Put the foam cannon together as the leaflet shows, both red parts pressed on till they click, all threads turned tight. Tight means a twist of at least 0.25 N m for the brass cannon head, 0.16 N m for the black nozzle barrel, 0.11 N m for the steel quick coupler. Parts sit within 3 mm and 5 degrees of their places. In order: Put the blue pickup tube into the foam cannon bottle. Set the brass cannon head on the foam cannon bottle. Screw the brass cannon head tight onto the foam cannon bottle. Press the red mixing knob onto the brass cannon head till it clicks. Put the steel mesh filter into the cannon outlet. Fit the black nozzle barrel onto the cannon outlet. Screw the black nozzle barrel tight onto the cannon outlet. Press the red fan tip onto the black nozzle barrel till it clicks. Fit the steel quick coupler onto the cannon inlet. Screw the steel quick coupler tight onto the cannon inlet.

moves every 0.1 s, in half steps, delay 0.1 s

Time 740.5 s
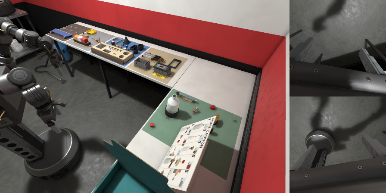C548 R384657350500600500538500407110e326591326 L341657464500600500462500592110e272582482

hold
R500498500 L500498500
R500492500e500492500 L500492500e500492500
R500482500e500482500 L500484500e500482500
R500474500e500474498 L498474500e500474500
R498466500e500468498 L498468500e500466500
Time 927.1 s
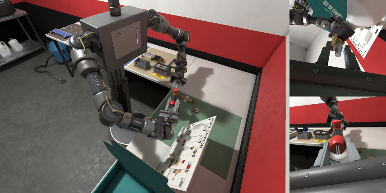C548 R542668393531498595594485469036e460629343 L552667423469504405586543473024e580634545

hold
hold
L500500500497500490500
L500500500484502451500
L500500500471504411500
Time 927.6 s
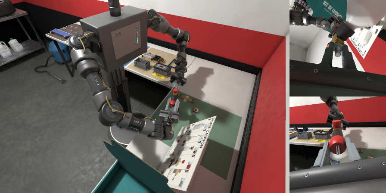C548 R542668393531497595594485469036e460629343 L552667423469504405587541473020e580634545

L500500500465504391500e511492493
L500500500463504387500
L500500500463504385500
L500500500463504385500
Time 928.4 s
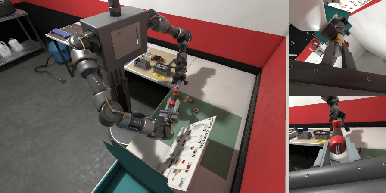C548 R542668393532498595594485468036e460629343 L552667423469503405530405487020e583631543

L500500500465504387500
L500500500465504387500
L500500500465504385500e511490493
L500500500465504385500
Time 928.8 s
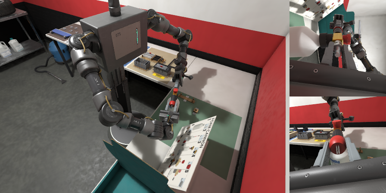C548 R542668393531497595594485469036e460629343 L552667423469503405462408509020e583631543

L500500500465506385500
L500500500465506387500
L500500500464504383500
L500500500463504385500e507492493
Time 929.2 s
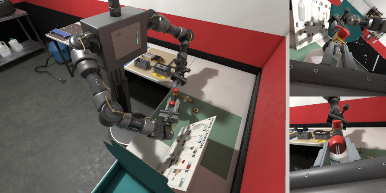C548 R542668393531497595594485469036e459629343 L552667423469504405407477529020e585629541

L500500500463504387500
L500500500467504395500
L500500500479502434500
L500500500492502473500
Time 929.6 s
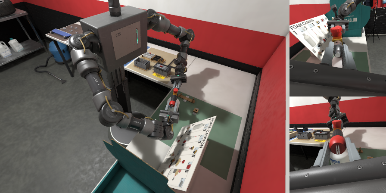C548 R542668393532497595594485468036e459629343 L552667423469503405420553528020e586628540

hold
hold
L500500500500500500511
hold
hold
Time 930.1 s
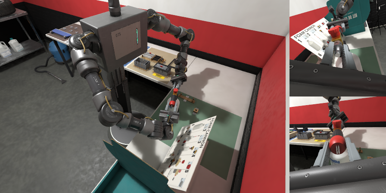C548 R542668393532497595594485468036e459629343 L552667423469503405422557527020e586628540

hold
hold
L498500500510498527500
L498500500522498570500
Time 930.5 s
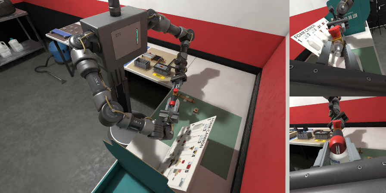C548 R542668393531497595594485469036e460629343 L552667423469503405422556527031e586628540

L500500500534496601500e498502504
L500500500537496611500
L500500500537496615500
L500500500535496615500
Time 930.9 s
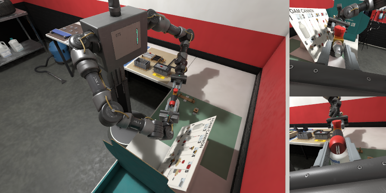C548 R542668393531497595594485469036e460629343 L552667423469504405406487530031e585629541

L500500500537494615500e496504504
L500500500537496613500
L500500500537496615500
L500500500537496615500
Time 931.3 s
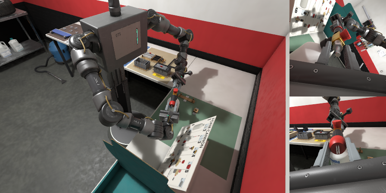C548 R542668393531497595594485469036e460629343 L552667423469504405437424518031e584630542

L498500500537496615500
L498500500537496613500e498502504
L498500500537496613500
L500498500537496613500
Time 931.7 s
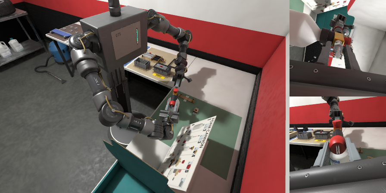C548 R542668393531497595594485469036e460629343 L552667423469503405512401492031e583631543

L500500500537496615500
L500500500537496613500
L498500500539496616500e496504504
L498500500539496616500
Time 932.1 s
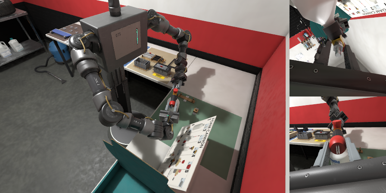C548 R542668393531497595594485469036e460629343 L552667423469503405583452471031e581633544

L500500500537496615500
L500500500535494613484
L500498500527496587500e498502502
L498500502514498543500
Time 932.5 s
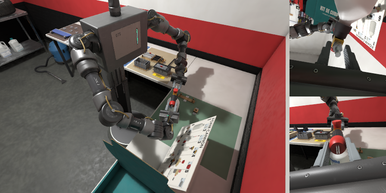C548 R542668393531497595594485469036e460629343 L552667423469503405593524471031e580634545

hold
L500500500
L500500500492502471500
L500500500478504428500
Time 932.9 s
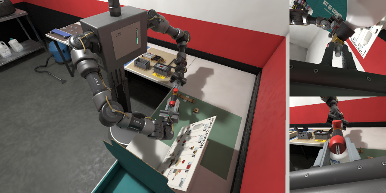C548 R542668393531497595594485469036e460629343 L552667423469503405587542473020e580634545

L500500500466504397500
L500500500463504387500
L500500500465504387500
L500500500463504385500e511490493
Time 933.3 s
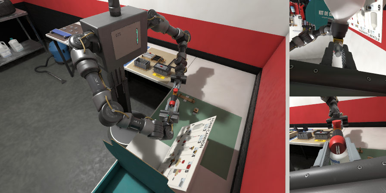C548 R542668393531497595594485469036e460629343 L552667423469503405593481469020e581633545

L500500500463506385500
L500500500465506385500
L500500500465504385500
L500500500463504387500
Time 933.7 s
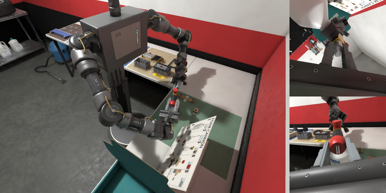C548 R542668393532497595594485468036e459629343 L552667423469504405548414481020e582632543

L500500500465506387500
L500500500463504385500e509490493
L500500500463504387500
L500500500463504385500
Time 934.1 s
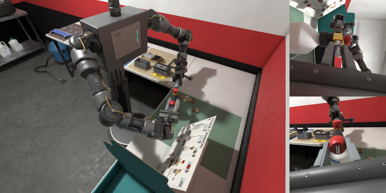C548 R542668393531497595594485469036e460629343 L552667423469503405462408509020e584630542

L500500500465504385500
L498500500465504385500
L500500500465504385500
L500500500463506387500e509492491
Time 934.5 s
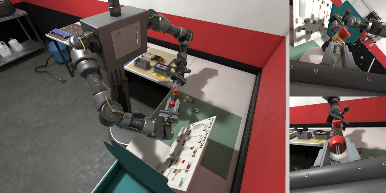C548 R542668393531497595594485469036e460629343 L552667423470504405410467528020e584629541

L500500500463506385500
L500500500465504385500
L498500500473504411500
L500500500486502455500
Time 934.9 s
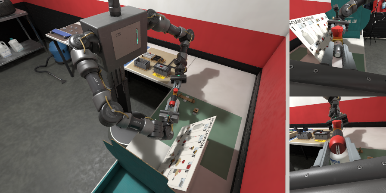C548 R542668393531497595594485469036e460629343 L552667423470503405417548528020e586628540

hold
hold
L500500500502500500511
hold
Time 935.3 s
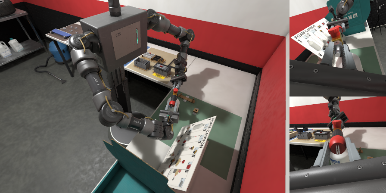C548 R542668393532497595594485468036e460629343 L552667423470503405423557527020e586628540

hold
hold
hold
hold
hold
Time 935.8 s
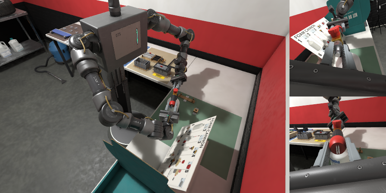C548 R542668393531497595594485468036e460629343 L552667423470504405423557527020e586628540

hold
hold
L498498500508500529500
L500500500522498570500
L500500500532496601500e498502502
